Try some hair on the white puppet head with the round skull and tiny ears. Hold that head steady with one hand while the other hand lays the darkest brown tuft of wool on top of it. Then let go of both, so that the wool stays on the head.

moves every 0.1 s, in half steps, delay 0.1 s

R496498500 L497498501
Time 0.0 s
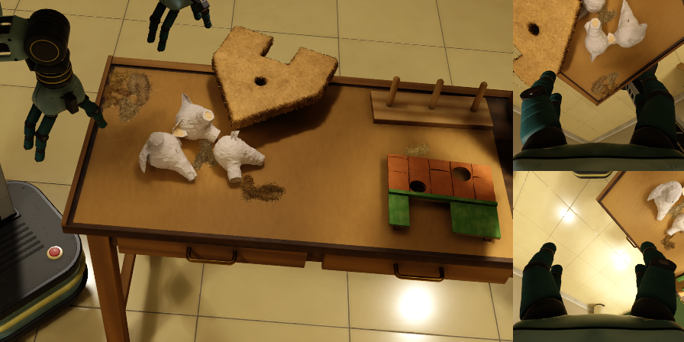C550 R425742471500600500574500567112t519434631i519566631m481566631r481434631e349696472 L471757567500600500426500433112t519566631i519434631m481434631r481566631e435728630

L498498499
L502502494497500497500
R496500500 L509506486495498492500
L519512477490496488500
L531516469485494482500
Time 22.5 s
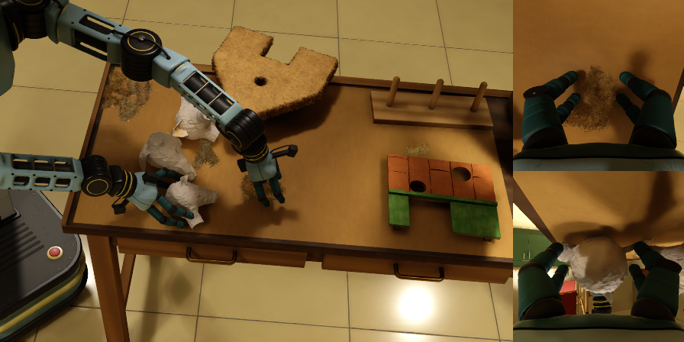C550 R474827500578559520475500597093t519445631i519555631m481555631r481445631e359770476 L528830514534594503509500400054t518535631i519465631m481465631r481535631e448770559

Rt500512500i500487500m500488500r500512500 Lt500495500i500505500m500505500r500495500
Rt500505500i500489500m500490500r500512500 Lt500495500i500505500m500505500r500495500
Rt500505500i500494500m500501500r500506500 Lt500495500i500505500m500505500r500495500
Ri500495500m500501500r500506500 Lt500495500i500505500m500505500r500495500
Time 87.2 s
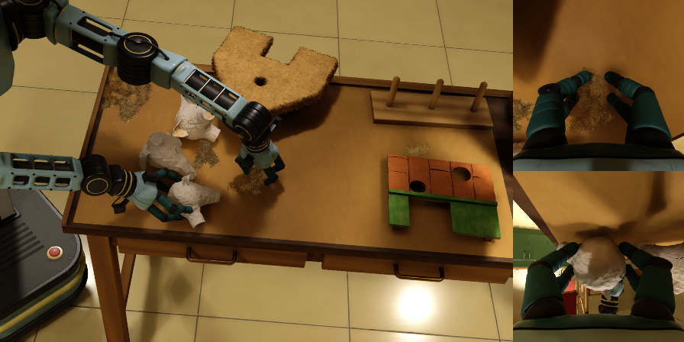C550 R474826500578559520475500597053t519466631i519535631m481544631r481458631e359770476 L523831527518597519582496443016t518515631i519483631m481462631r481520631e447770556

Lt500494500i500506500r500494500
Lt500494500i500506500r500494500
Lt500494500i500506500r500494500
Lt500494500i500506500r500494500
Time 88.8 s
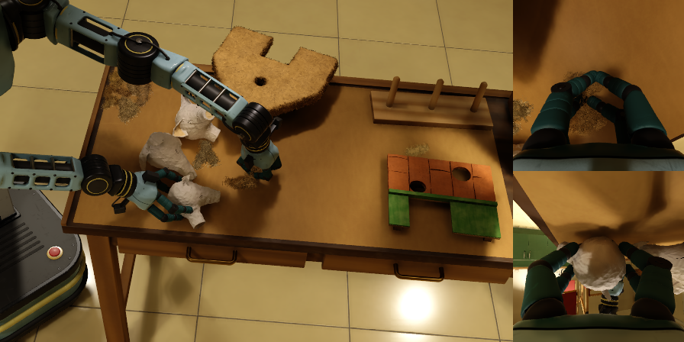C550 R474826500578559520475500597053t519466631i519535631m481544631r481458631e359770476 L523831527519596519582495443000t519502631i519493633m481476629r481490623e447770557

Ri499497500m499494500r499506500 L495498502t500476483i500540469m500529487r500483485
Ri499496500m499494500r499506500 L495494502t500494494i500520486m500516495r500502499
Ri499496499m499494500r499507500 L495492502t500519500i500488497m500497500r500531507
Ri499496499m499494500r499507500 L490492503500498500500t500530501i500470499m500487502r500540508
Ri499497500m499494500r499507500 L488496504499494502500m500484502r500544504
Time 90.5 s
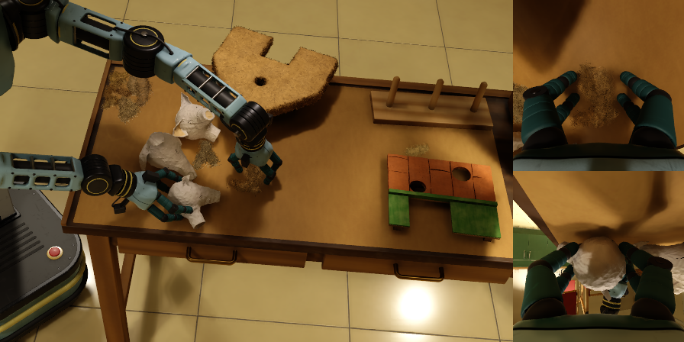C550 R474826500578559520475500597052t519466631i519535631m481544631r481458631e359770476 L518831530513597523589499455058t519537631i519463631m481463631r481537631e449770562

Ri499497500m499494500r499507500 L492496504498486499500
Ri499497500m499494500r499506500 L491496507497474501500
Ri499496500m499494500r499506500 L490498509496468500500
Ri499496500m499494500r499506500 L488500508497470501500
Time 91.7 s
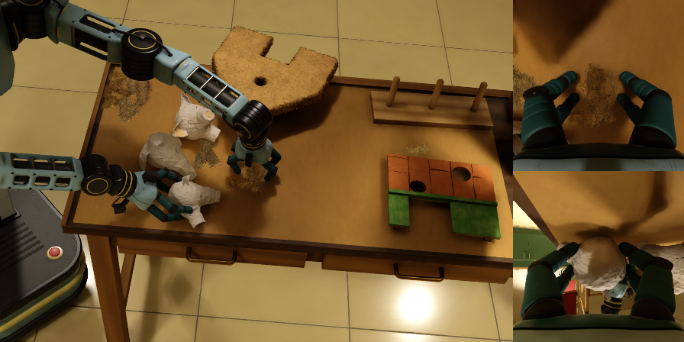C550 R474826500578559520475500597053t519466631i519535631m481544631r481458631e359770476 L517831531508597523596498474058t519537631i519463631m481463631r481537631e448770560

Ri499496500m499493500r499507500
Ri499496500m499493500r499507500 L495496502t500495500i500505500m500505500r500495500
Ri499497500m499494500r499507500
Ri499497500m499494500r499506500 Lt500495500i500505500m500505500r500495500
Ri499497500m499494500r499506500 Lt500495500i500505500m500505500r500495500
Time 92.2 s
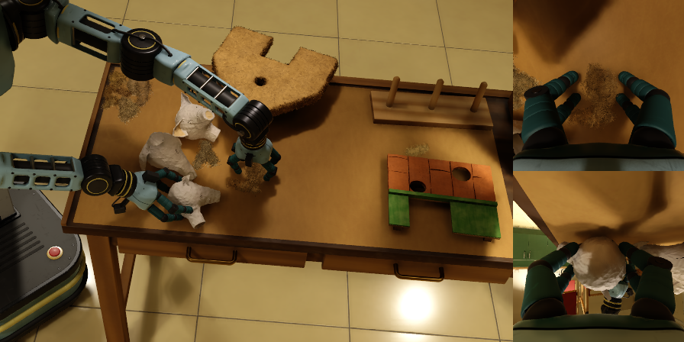C550 R474826500578559520475500597053t519466631i519535631m481544631r481458631e359770476 L517831531508597523596498474052t519534631i519466631m481466631r481534631e448770560

Ri499497500m499494500r499506500 Lt500495500i500505500m500505500r500495500
Ri499496500m498494500r499506500 Lt500495500i500505500m500505500r500495500
Ri498496500m498494500r499506500 Lt500495500i500505500m500505500r500494500
Ri499496500m498494500r499506500 Lt500495500i500505500m500505500r500494500
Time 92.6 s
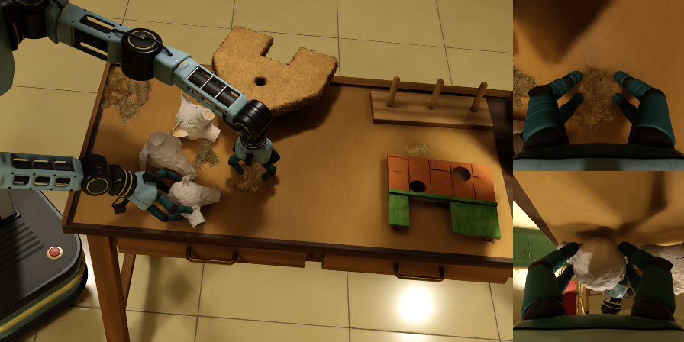C550 R474826500578559520475500597053t519466631i519535631m481544631r481458631e359770476 L517831531508597523596498474041t519528631i519471631m481471631r481529631e448770560

Ri499497500m498494500r499506500 Lt500494500i500505500m500505500r500494500
Ri499497500m498494500r499506500 Lt500495500i500505500m500505500r500494500
Ri499497500m498494500r499506500 Lt500494500i500505500m500505500r500494500
Ri499497499m498494500r499506500 Lt500494500i500505500m500505500r500494500
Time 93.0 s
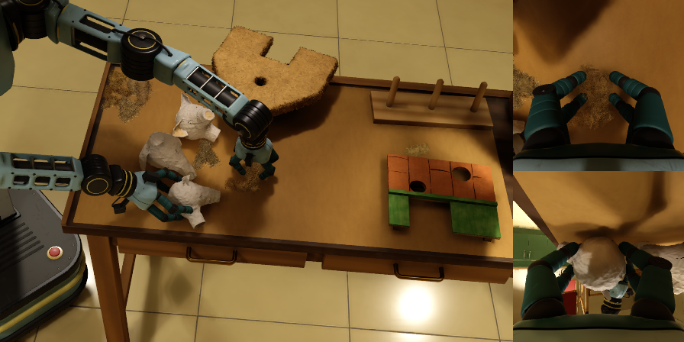C550 R474826500578559520475500597053t519466631i519535632m481544631r481458631e359770476 L517831531508597523596498474029t519521631i519476631m481476631r481523631e448770560

Ri499497499m498494500r499506500 Lt500494500i500505500m500505500r500494500
Ri499497500m498494500r499506500 Lt500494500i500505500m500505500r500494500
Ri499497500m498494500r499506500 Lt500494500i500505500m500505500r500494500
Ri499496500m498494500r499507500 Lt500494500i500505500m500505500r500494500
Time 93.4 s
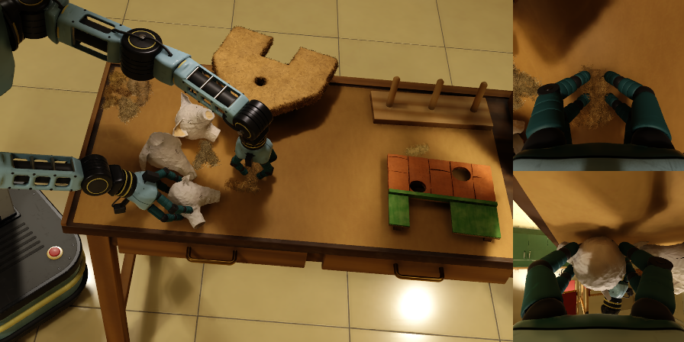C550 R474826500578559520475500597053t519466631i519535631m481544631r481458631e359770476 L517831531508597523596498474018t519515631i519481631m481481631r481517631e448770560

Ri498496500m498493500r499507500 Lt500494500i500505500m500505500r500494500
Ri498496500m498493500r499507500 Lt500494500i500505500m500506500r500493500
Ri499497500m498494500r499506500 Lt500494500i500505500m500506500r500493499
Ri499497500m498494500r499506500 Lt500494500i500505500m500506500r500493499
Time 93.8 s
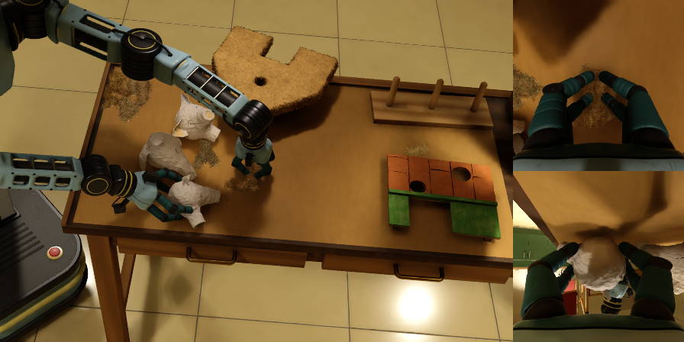C550 R474826500578559520475500597053t519466631i519535631m481544631r481458631e359770476 L517831531508597523596498474003t519507631i519488631m481486632r481511632e448770560

Ri499497500m498494500r499506500 Lt500495500i500505500m500507499r500492499
Ri499497500m498494500r499506500 Li500506500m500508499r500492499
Ri499497500m498494500r499506500 Lt500497499i500507499m500509498r500494498
Ri499497499m498494500r499506500 Li500508499m500504498r500497498
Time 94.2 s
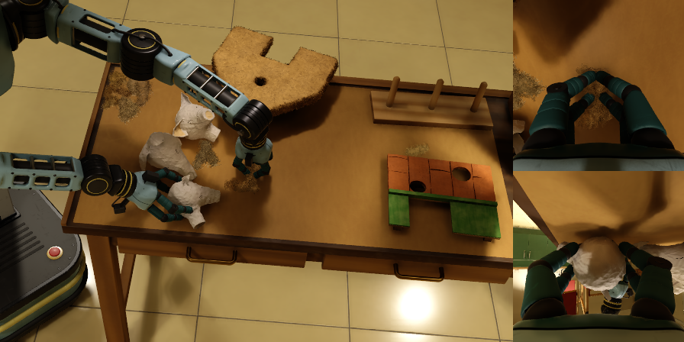C550 R474826500578559520475500597053t519466631i519535632m481544631r481458631e359770476 L517831531508597523596499474000t519503632i519490633m481487633r481508633e448770560

Ri499497499m498494500r499506500 Li500509499
Ri499497500m498494500r499506500 Lt500491496i500512494m500514494r500486494
Ri499497500m498494500r499506500 Lt500483490i500524485m500527486r500473485
Ri499496500m498494500r499506500 Lt500474483i500536473m500538475r500462474
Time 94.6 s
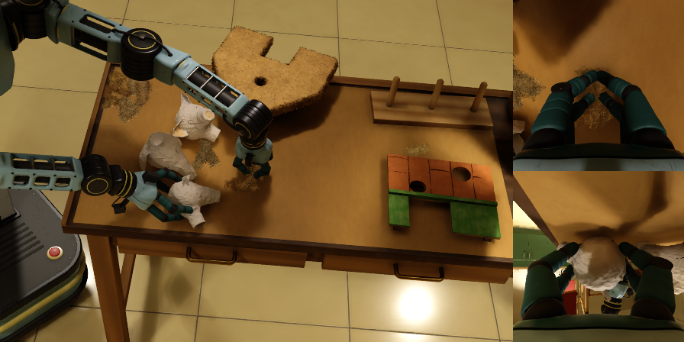C550 R474826500578559520475500597053t519466631i519535631m481544631r481458631e359770476 L517831531508597523596499474000t519503633i519492633m481489632r481507632e448770560

Ri498496500m498494500r499507500 Lt500472480i500540468m500540470r500460468
Ri498496500m498494500r499507500 Lm500540470
Ri499497500m498494500r499506500
Ri499497500m498494500r499506500
Ri499497500m498494500r499506500
Ri499497500m498494500r499506500
Ri499497500m498494500r499506500
Ri499497499m498494500r499506500
Ri499496499m498494500r499506500
Ri499497500m498494500r499506500
Ri499497500m498494500r499506500
Ri499497500m498494500r499506500
Ri499496500m498494500r499506500
Ri498496500m498494500r499506500
Ri498497500m498494500r499506500
Ri499497500m498494500r499506500
Ri499497500m498494500r499506500
Ri499497500m498494500r499506500
Ri499497500m498494500r499506500
Ri499497499m498494500r499506500
Ri499496499m498494500r499506500
Ri499497500m498494500r499506500
Ri499497500m498494500r499506500
Ri499497500m498494500r499506500
Ri499496500m498494500r499506500
Ri498496500m498494500r499506500
Ri498497500m498494500r499506500
Ri499497500m498494500r499506500
Ri499497500m498494500r499506500
Ri499497500m498494500r499506500
Ri499497500m498494500r499506500
Ri499497499m498494500r499506500
Ri499497499m498494500r499506500
Ri499497500m499494500r499506500
Ri499497500m498494500r499506500
Ri498496500m498494500r499507500
Ri498496500m498493500r499507500
Ri498496500m498494500r499506500
Ri499497500m498494500r499506500
Ri499497500m498494500r499506500
Ri499497500m499494500r499506500
Ri499497500m499494500r499506500
Ri499497500m499494500r499506500
Ri499497500m499494500r499506500
Ri499497499m499494500r499506500
Ri499497499m499494500r499506500
Ri499497500m499494500r499506500
Ri499497500m499494500r499506500
Ri498496500m498494500r499506500
Ri498496500m498494500r499507500
Ri498496500m498494500r499507500
Ri498497500m498494500r499506500
Ri499497500m499494500r499506500
Ri499497500m499494500r499506500
Ri499497500m499494500r499506500
Ri499497500m499494500r499506500
Ri499497499m499494500r499506500
Ri499497499m499494500r499506500
Ri499497500m499494500r499506500
Ri499497500m499494500r499506500
Ri498497500m498494500r499506500
Ri498496500m498494500r499507500
Ri498496500m498494500r499507500
Ri498496500m498494500r499506500
Ri499497500m498494500r499506500
Ri499497500m499494500r499506500
Ri499497500m499494500r499506500
Ri499497500m499494500r499506500
Ri499497500m499494500r499506500
Ri499497499m499494500r499506500
Ri499497499m499494500r499506500
Ri499497500m499494500r499506500
Ri499497500m499494500r499506500
Ri498497500m499494500r499506500
Ri498496500m498494500r499506500
Ri498496500m498494500r499506500
Ri498497500m498494500r499506500
Ri499497500m498494500r499506500
Ri499497500m499494500r499506500
Ri499497500m499494500r499506500
Ri499497500m499494500r499506500
Ri499497500m499494500r499506500
Ri499497499m499494500r499506500
Ri499497499m499494500r499506500
Ri499497500m499494500r499506500
Ri499497500m499494500r499506500
Ri498497500m499494500r499506500
Ri498496500m498494500r499506500
Ri498496500m498494500r499506500
Ri498497500m498494500r499506500
Ri499497500m499494500r499506500
Ri499497500m499494500r499506500
Ri499497500m499494500r499506500
Ri499497500m499494500r499506500
Ri499497500m499494500r499506500
Ri499497499m499494500r499506500
Ri499497499m499494500r499506500 L494486500500502500500
Ri499497500m499494500r499506500 L494464500500508500500
Ri499497500m499494500r499506500 L492436499500514500500
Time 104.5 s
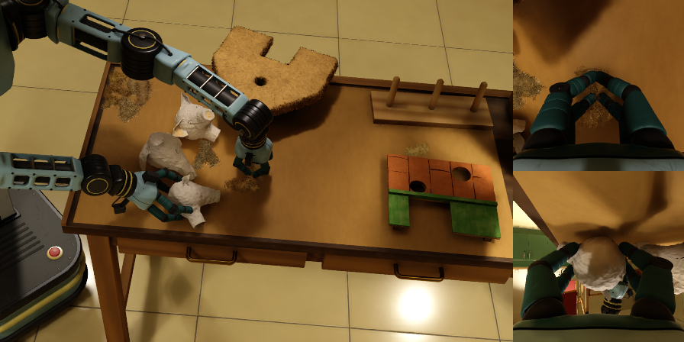C550 R474826500578559520475500597053t519466631i519535631m481544631r481458631e359770476 L517830531508597523596499473000t519501631i519492632m481490632r481506632e448769560

Ri498497500m499494500r499506500 L492412499500520500500
Ri498496500m498493500r499506500 L488400493500524500500
Ri498496500m498493500r499506500 L480396484500526500500
Ri498496500m498493500r499507500 L474410478500530500500
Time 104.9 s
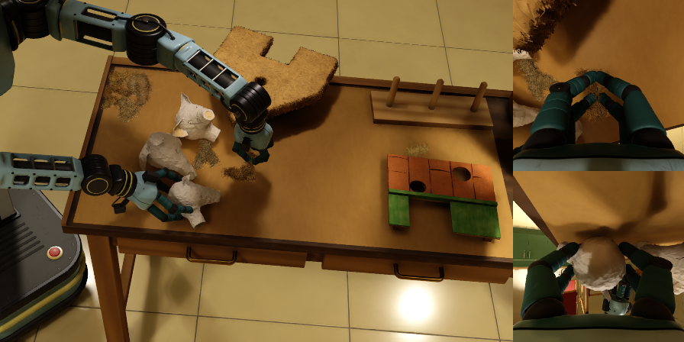C550 R474826500578559520475500597053t519466631i519535631m481544631r481458631e359770476 L516815530511597522592498462000t519501631i519492632m481490632r481506632e451764566

Ri499497500m498494500r499506500 L470436476500536500500
Ri499497500m499494500r499506500 L472462479499542502500
Ri499497500m499494500r499506500 L472478479499544502500
Ri499497500m499494500r499506500 L472484477499544502500
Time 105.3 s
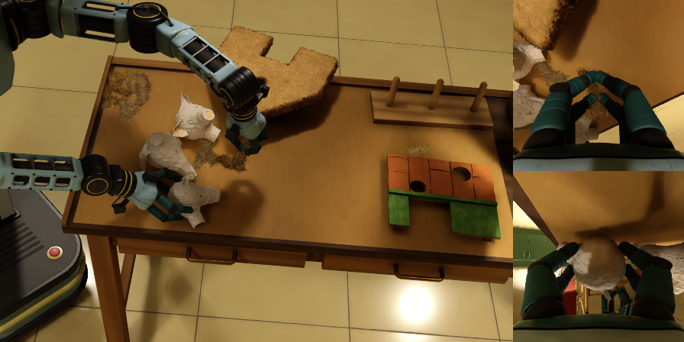C550 R474826500578559520475500597053t519466631i519535631m481544631r481458631e359770476 L512805526516597519582498442000t519501631i519492632m481490632r481506632e452759571

Ri499497500m499494500r499506500 L471488474500544500500
Ri499497499m499494500r499506500 L468492471502546501500
Ri499497499m499494500r499506500 L466496470502546501500
Ri499497500m499494500r499506500 L464498470500546500500
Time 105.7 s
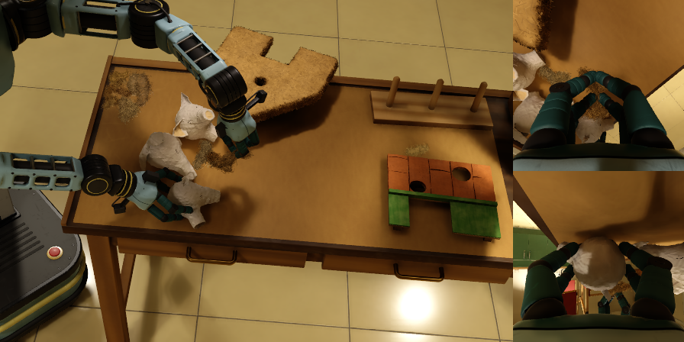C550 R474826500578559520475500597053t519466631i519535631m481544631r481458631e359770476 L508803521520597514563498423000t519501631i519492632m481490632r481506632e452759575

Ri499497500m499494500r499506500 L464500470500546500500
Ri499497500m499494500r499506500 L464500470499546502500
Ri498497500m499494500r499506500 L465500468499544502500
Ri499497500m499494500r499506500 L463500467499544502500
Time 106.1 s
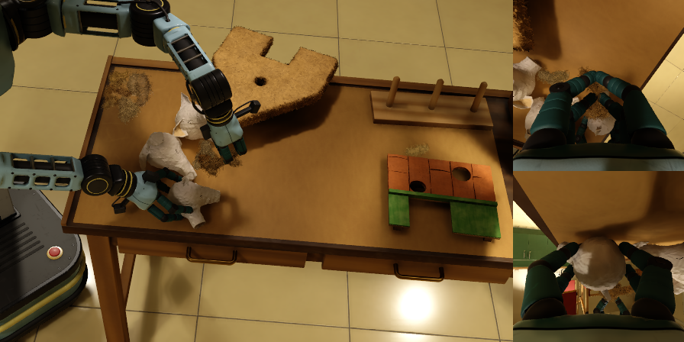C550 R474826500578559520475500597053t519466631i519535631m481544631r481458631e359770476 L502803516523597508540499408000t519501631i519492632m481490632r481506632e453760578

Ri499497500m499494500r499506500 L463500467500544500500
Ri499497500m499494500r499506500 L465500468500546500500
Ri499497500m499494500r499506500 L465500468500546500500
Ri499497500m499494500r499506500 L465500468500546500500
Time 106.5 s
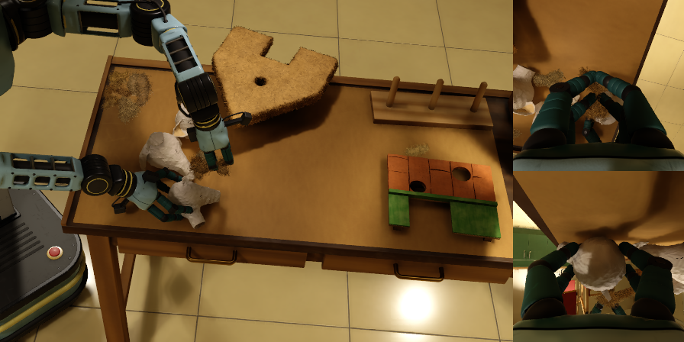C550 R474826500578559520475500597053t519466631i519535631m481544631r481458631e359770476 L496803510524597502514499401000t519501631i519492632m481490632r481506632e453760578

Ri499497500m499494500r499506500 L465500468500546500500
Ri499497500m499494500r499506500 L465500468499546502500
Ri499497500m499494500r499506500 L465500468499546502500
Ri499497500m499494500r499506500 L465500468499544502500
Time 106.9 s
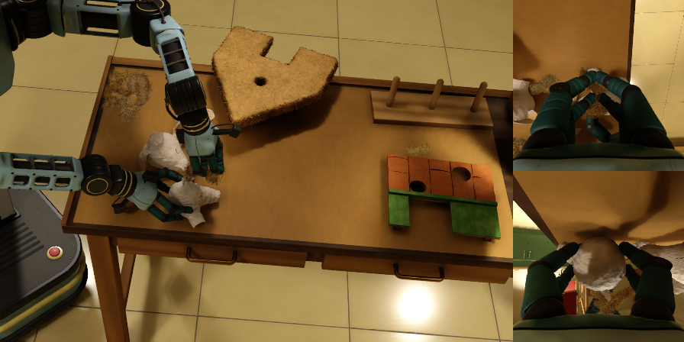C550 R474826500578559520475500597053t519466631i519535631m481544631r481458631e359770476 L491803504524597496486499401000t519501631i519492632m481490632r481506632e453760578

Ri499497499m499494500r499506500 L465500468500544500500
Ri499497499m499494500r499506500 L466500470500542500500
Ri499497500m499494500r499506500 L470500472498538499500
Ri499497500m499494500r499506500 L476500478498530499500
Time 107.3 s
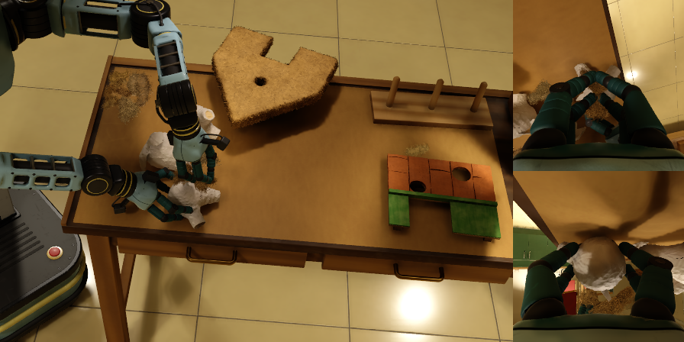C550 R474826500578559520475500597053t519466631i519535631m481544631r481458631e359770476 L485804498522597490461499408000t519501631i519492632m481490632r481506632e453761577

Ri498497500m499494500r499506500 L482500485500522500500
Ri498496500m499494500r499506500 L488498491500514500500
Ri498496500m499494500r499506500 L493498495
Ri498497500m499494500r499506500
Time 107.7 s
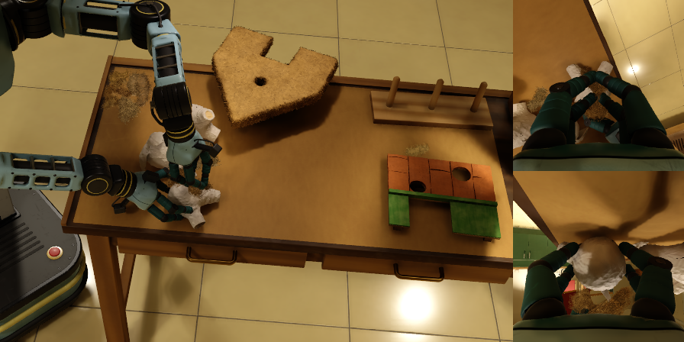C550 R474827500578559520475500597053t519466631i519535631m481544631r481458631e359770476 L482804495520597487450499414000t519501631i519492632m481490632r481506632e453761577

Ri499497500m499494500r499506500
Ri499497500m499494500r499506500
Ri499497500m499494500r499506500
Ri499497500m499494500r499506500
Ri499497500m499494500r499506500
Ri499497499m499494500r499506500 L500498500
Ri499497499m499494500r499506500
Ri499497500m499494500r499506500 L501498498
Ri499497500m499494500r499506500
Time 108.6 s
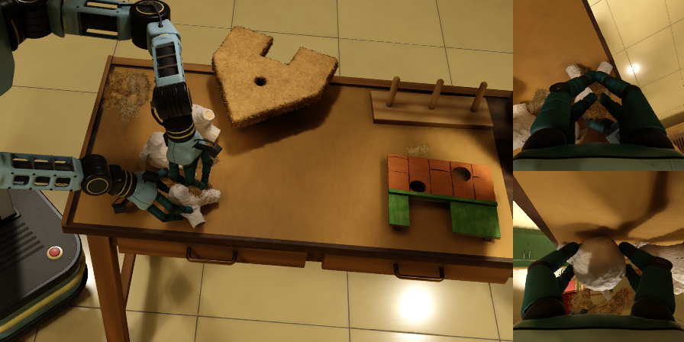C550 R474827500578559520475500597053t519466631i519535631m481544631r481458631e359770476 L483804495520597486449498414000t519501631i519492632m481490632r481506632e452761576

Ri498497500m499494500r499506500
Ri498496500m499493500r499506500
Ri498496500m499494500r499506500
Ri498497500m499494500r499506500
Ri499497500m499494500r499506500
Ri499497500m499494500r499506500
Ri499497500m499494500r499506500
Ri499497500m499494500r499506500
Ri499497500m499494500r499506500
Ri499497499m499494500r499506500
Ri499497499m499494500r499506500
Ri499497500m499494500r499506500
Ri499497500m499494500r499506500
Ri498497500m499494500r499506500
Ri498497500m499494500r499506500
Ri498497500m499494500r499506500
Ri498497500m499494500r499506500
Ri499497500m499494500r499506500
Ri499497500m499494500r499506500
Ri499497500m499494500r499506500
Ri499497500m499494500r499506500
Ri499497500m499494500r499506500
Ri499497500m499494500r499506500
Ri499497500m499494500r499506500
Ri499497500m499494500r499506500
Ri498497499m499494500r499506500
Ri498497499m499494500r499506500
Ri498497500m499494500r499506500
Ri499497500m499494500r499506500
Ri498497500m499494500r499506500
Ri498497500m499494500r499506500
Ri498497500m499494500r499506500
Ri498497500m499494500r499506500
Ri498497500m499494500r499506500
Ri498497500m499494500r499506500
Ri498497500m499494500r499506500
Ri498497500m499494500r499506500
Ri498497500m499494500r499506500
Ri498497500m499494500r499506500
Ri498497500m499494500r499506500
Ri498497499m499494500r499506500
Ri498497499m499494500r499506500
Ri498497500m499494500r499506500
Ri499497500m499494500r499506500
Ri498497500m499494500r499506500
Ri498497500m499494500r499506500
Ri498497500m499494500r499506500
Ri498497500m499494500r499506500
Ri498497500m499494500r499506500
Ri498497500m499494500r499506500
Ri498497500m499494500r499506500
Ri498497500m499494500r499506500
Ri498497500m499494500r499506500
Ri498497500m499494500r499506500
Ri498497500m499494500r499506500
Ri498497500m499494500r499506500
Ri498497499m499494500r499506500
Ri498497499m499494500r499506500
Ri498497500m499494500r499506500
Ri498497500m499494500r499506500
Ri498497500m499494500r499506500
Ri498497500m499494500r499506500
Ri498497500m499494500r499506500
Ri498497500m499494500r499506500
Ri498497500m499494500r499506500
Ri498497500m499494500r499506500
Ri498497500m499494500r499506500
Ri498497500m499494500r499506500
Ri498497500m499494500r499506500
Ri498497500m499494500r499506500
Ri498497500m499494500r499506500
Ri498497499m499494500r499506500
Ri498497499m499494500r499506500
Ri498497500m499494500r499506500
Ri498497500m499494500r499506500
Ri498497500m499494500r499506500
Ri498497500m499494500r499506500
Ri498497500m499494500r499506500
Ri498497500m499494500r499506500
Ri498497500m499494500r499506500
Ri498497500m499494500r499506500
Ri498497500m499494500r499506500
Ri498497500m499494500r499506500
Ri498497500m499494500r499506500
Ri498497500m499494500r499506500
Ri498497500m499494500r499506500
Ri498497500m499494500r499506500
Ri498497499m499494500r499506500
Ri498497499m499494500r499506500
Ri498497500m499494500r499506500
Ri498497500m499494500r499506500
Ri498497500m499494500r499506500
Ri498497500m499494500r499506500
Ri498497500m499494500r499506500
Ri498497500m499494500r499506500
Ri498497500m499494500r499506500
Ri498497500m499494500r499506500
Ri498497500m499494500r499506500
Ri498497500m499494500r499506500
Ri498497500m499494500r499506500
Ri498497500m499494500r499506500
Ri498497500m499494500r499506500
Ri498497499m499494500r499506500
Ri498497499m499494500r499506500
Ri498497500m499494500r499506500
Ri498497500m499494500r499506500
Ri498497500m499494500r499506500
Ri498497500m499493500r499506500
Ri498497500m499494500r499506500
Ri498497500m499494500r499506500
Ri498497500m499494500r499506500
Ri498497500m499494500r499506500
Ri498497500m499494500r499506500
Ri499497500m499494500r499506500
Ri499497500m499494500r499506500
Ri499497500m499494500r499506500
Ri498497500m499494500r499506500
Ri498497499m499494500r499506500
Ri498497499m499494500r499506500
Ri498497500m499494500r499506500
Ri499497500m499494500r499506500
Ri498497500m499494500r499506500
Ri498497500m499494500r499506500
Ri498497500m499494500r499506500
Ri498497500m499494500r499506500
Ri498497500m499494500r499506500
Ri499497500m499494500r499506500
Ri499497500m499494500r499506500
Ri499497500m499494500r499506500
Ri499497500m499494500r499506500
Ri499497500m499494500r499506500
Ri499497500m499494500r499506500
Ri499497500m499494500r499506500
Ri498497499m499494500r499506500
Ri498497499m499494500r499506500
Ri498497500m499494500r499506500
Ri499497500m499494500r499506500
Ri498497500m499494500r499506500
Ri498497500m499494500r499506500
Ri498497500m499494500r499506500
Ri498497500m499494500r499506500
Ri498497500m499494500r499506500
Ri498497500m499494500r499506500
Ri498497500m499494500r499506500
Ri498497500m499494500r499506500
Ri498497500m499494500r499506500
Ri498497500m499494500r499506500
Ri498497500m499494500r499506500
Ri498497499m499494500r499506500
Ri498497499m499494500r499506500
Ri498497500m499494500r499506500
Ri498497500m499494500r499506500
Ri498497500m499494500r499506500
Ri498497500m499494500r499506500
Ri498497500m499494500r499506500
Ri498497500m499494500r499506500
Ri498497500m499494500r499506500
Ri498497500m499494500r499506500
Ri498497500m499494500r499506500
Ri498497500m499494500r499506500
Ri498497500m499494500r499506500
Ri498497500m499494500r499506500
Ri498497500m499494500r499506500
Ri498497499m499494500r499506500
Ri498497499m499494500r499506500
Ri498497500m499494500r499506500
Ri499497500m499494500r499506500
Ri498497500m499494500r499506500
Ri498497500m499494500r499506500
Ri498497500m499494500r499506500
Ri498497500m499494500r499506500
Ri498497500m499494500r499506500
Ri498497500m499494500r499506500
Ri498497500m499494500r499506500 L496502500
Ri498497500m499494500r499506500 L493506497
Ri498497500m499494500r499506500 L489514496
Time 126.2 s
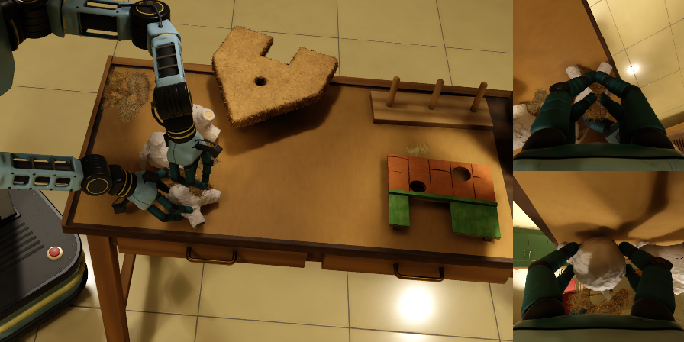C550 R474827500578559520475500597053t519466631i519535631m481544631r481458631e359770476 L483804495520597486449498414000t519501631i519492632m481490632r481506632e452761576

Ri498497500m499494500r499506500 L489518496
Ri498497500m499494500r499506500 L493522497
Ri498497499m499494500r499506500 L497522501
Ri498497499m499494500r499506500 L501520503
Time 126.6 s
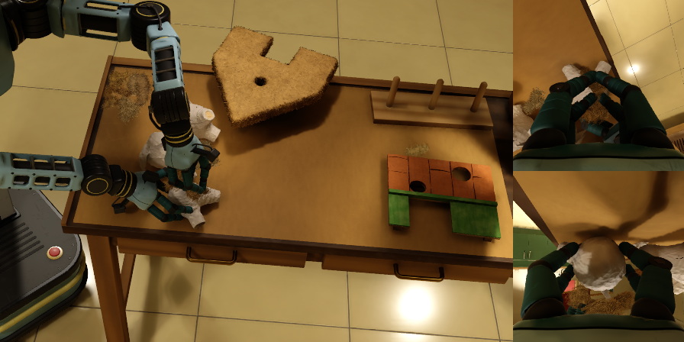C550 R474826500578559520475500597053t519466631i519535631m481544631r481458631e359770476 L482807494520597486449498414000t519501631i519492632m481490632r481506632e452762576

Ri498497500m499494500r499506500 L503514503
Ri498497500m499494500r499506500 L505510504
Ri498497500m499494500r499506500 L504506506
Ri498497500m499493500r499506500
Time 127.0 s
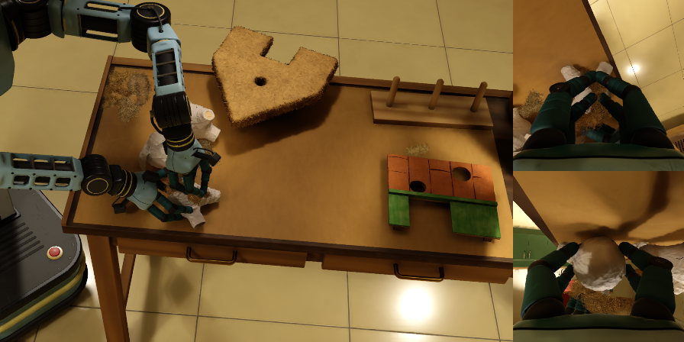C550 R474827500578559520475500597053t519466631i519535631m481544631r481458631e359770476 L482810495520597486449498414000t519501631i519492632m481490632r481506632e453763576

Ri498497500m499494500r499506500 L499500502
Ri498497500m499494500r499506500
Ri498497500m499494500r499506500
Ri498497500m499494500r499506500
Ri499497500m499494500r499506500
Ri499497500m499494500r499506500
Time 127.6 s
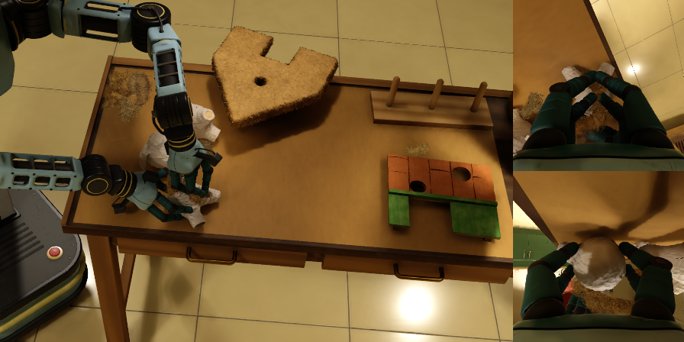C550 R474827500578559520475500597053t519466631i519535631m481544631r481458631e359770476 L483811495520597486449498414000t519501631i519492632m481490632r481506632e453764577

Ri499497500m499494500r499506500
Ri499497500m499494500r499506500
Ri499497500m499494500r499506500
Ri498497499m499494500r499506500
Ri498497499m499494500r499506500
Ri498497500m499494500r499506500
Ri499497500m499494500r499506500
Ri498497500m499494500r499506500
Ri498497500m499494500r499506500
Ri498497500m499494500r499506500
Ri498497500m499494500r499506500
Ri498497500m499494500r499506500
Ri498497500m499494500r499506500
Ri499497500m499494500r499506500
Ri499497500m499494500r499506500
Ri498497500m499494500r499506500
Ri498497500m499494500r499506500
Ri498497500m499494500r499506500
Ri498497499m499494500r499506500
Ri498497499m499494500r499506500
Ri498497500m499494500r499506500
Ri499497500m499494500r499506500
Ri498497500m499494500r499506500
Ri498497500m499494500r499506500
Ri498497500m499494500r499506500
Ri498497500m499494500r499506500
Ri498497500m499494500r499506500
Ri498497500m499494500r499506500
Ri499497500m499494500r499506500
Ri499497500m499494500r499506500
Ri499497500m499494500r499506500
Ri498497500m499494500r499506500
Ri498497500m499494500r499506500
Ri498497499m499494500r499506500
Ri498497499m499494500r499506500
Ri498497500m499494500r499506500
Ri499497500m499494500r499506500
Ri498497500m499494500r499506500
Ri498497500m499493500r499506500
Ri498497500m499494500r499506500
Ri498497500m499494500r499506500
Ri498497500m499494500r499506500
Ri499497500m499494500r499506500
Ri499497500m499494500r499506500
Ri499497500m499494500r499506500
Ri499497500m499494500r499506500
Ri499497500m499494500r499506500
Ri499497500m499494500r499506500
Ri498497499m499494500r499506500
Ri498497499m499494500r499506500
Ri498497500m499494500r499506500
Ri499497500m499494500r499506500
Ri498497500m499494500r499506500
Ri498497500m499494500r499506500
Ri498497500m499494500r499506500
Ri498497500m499494500r499506500
Ri499497500m499494500r499506500
Ri499497500m499494500r499506500 Lt500482487i500531477m500532478r500469477
Ri499497500m499494500r499506500 L497496501t500504497i500507493m500508493r500494493
Ri499497500m499494500r499506500 Lt500521500i500484498m500486499r500518499
Ri499497500m499494500r499506500 Lt500525501i500478500m500480500r500524500
Ri499497500m499494500r499506500 Lt500521502m500478501r500525500
Ri499497500m499494500r499506500 Lt500511500m500487500r500514500
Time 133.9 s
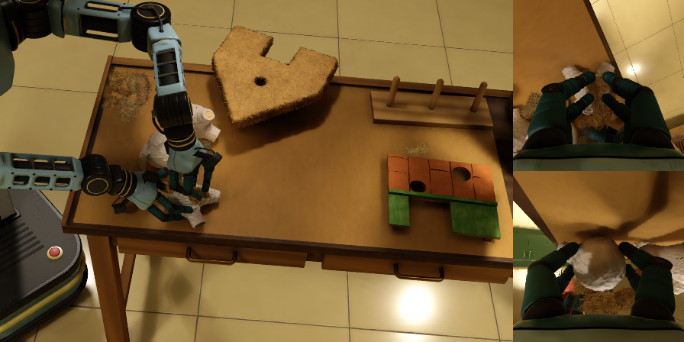C550 R474826500578559520475500597053t519466631i519535631m481544631r481458631e359770476 L483810495520597486449498414018t519518631i519483630m481482631r481517631e453764577

Ri498497499m499494500r499506500 Lm500496500r500504500
Ri498497499m499494500r499506500
Ri498497500m499494500r499506500
Ri499497500m499494500r499506500 Lm500501500r500499500
Ri498497500m499494500r499506500
Ri498497500m499494500r499506500
Ri498497500m499494500r499506500
Ri498497500m499494500r499506500
Ri499497500m499494500r499506500
Ri499497500m499494500r499506500
Ri499497500m499494500r499506500
Ri499497500m499494500r499506500
Ri499497500m499494500r499506500
Ri499497500m499494500r499506500
Ri499497500m499494500r499506500
Ri498497499m499494500r499506500
Ri498497499m499494500r499506500
Ri498497500m499494500r499506500
Ri499497500m499494500r499506500
Ri498497500m499494500r499506500 L498498499t500504500i500496500m500497500r500503500
Ri498497500m499494500r499506500 L503498499503488499500i500495500m500496500r500504500
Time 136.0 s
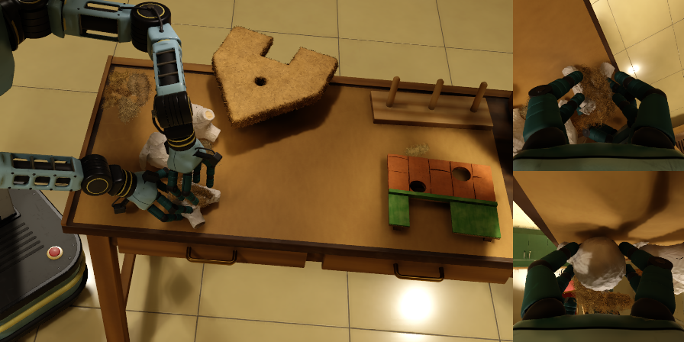C550 R474827500578559520475500597053t519466631i519535631m481544631r481458631e359770476 L483810495520597486449498414042t519529631i519471631m481470631r481530631e453764577

Ri498497500m499494500r499506500 L509498499508472496500t500504500
Ri498497500m499494500r499506500 L513502500510460495500
Ri498497500m499494500r499506500 L513504500511456493500
Ri498497500m499494500r499506500 L508508501512454496500
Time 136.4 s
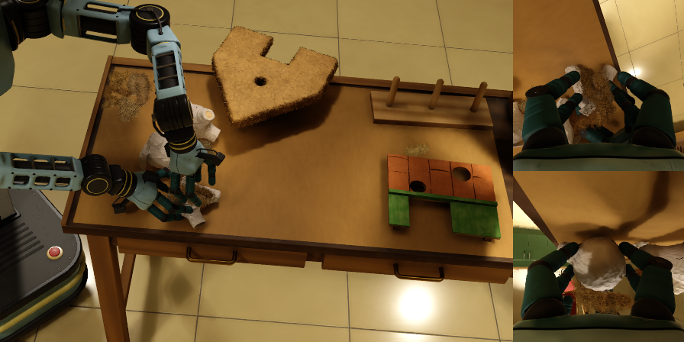C550 R474827500578559520475500597053t519466631i519535631m481544631r481458631e359770476 L484810495522597491458501409050t519533631i519467631m481467631r481533631e452763573

Ri499497500m499494500r499506500 L505510504512454496500
Ri499497500m499494500r499506500 L501510503510466497500
Ri499497500m499494500r499506500
Ri498497500m499494500r499506500
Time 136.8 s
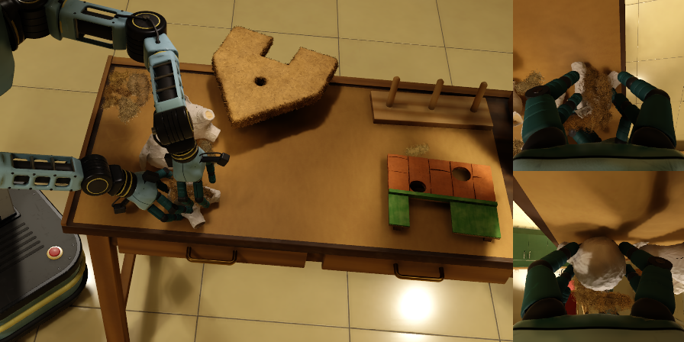C550 R474827500578559520475500597053t519466631i519535631m481544631r481458631e359770476 L486812496525597505486509401051t519534631i519467631m481467631r481533631e451763567

Ri498497499m499494500r499506500
Ri498497499m499494500r499506500
Ri498497500m499494500r499506500
Ri498497500m499494500r499506500 Lt500497500i500504500m500504500r500496500
Ri498497500m499494500r499506500 Lt500495500i500505500m500505500r500495500
Ri498497500m499493500r499506500 Li500505500m500505500r500495500
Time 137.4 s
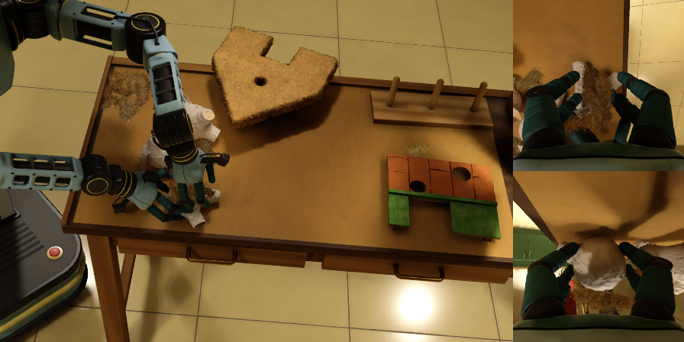C550 R474827500578559520475500597053t519466631i519535631m481544631r481458631e359770476 L486813496525597507488510401048t519532631i519468631m481468631r481532631e451763566

Ri498497500m499493500r499506500 Lt500495500i500505500m500505500r500495500
Ri498497500m499494500r499506500 Lt500495500i500505500m500505500r500495500
Ri499497500m499494500r499506500 Lt500495500i500505500m500505500r500495500
Ri499497500m499494500r499506500 Lt500495500i500505500m500505500r500495500
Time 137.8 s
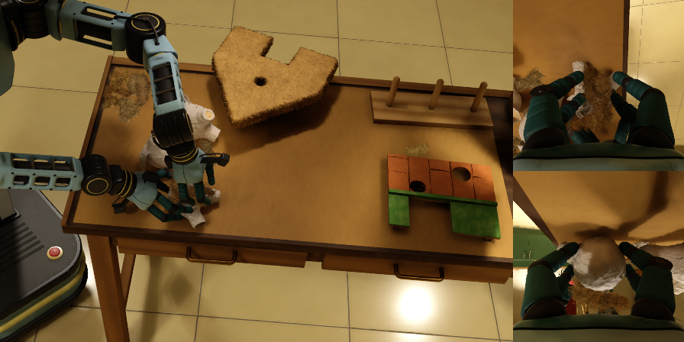C550 R474827500578559520475500597053t519466631i519535631m481544631r481458631e359770476 L486813496525597507488510401036t519526631i519474631m481474631r481526631e451763566

Ri499497500m499494500r499506500 Lt500495500i500505500m500505500r500495500
Ri499497500m499494500r499506500 Lt500495500i500505500m500505500r500495500
Ri499497500m499494500r499506500 Lt500496500i500505500m500505500r500495500
Ri499497500m499494500r499506500 Lt500496500i500505500m500505500r500495500
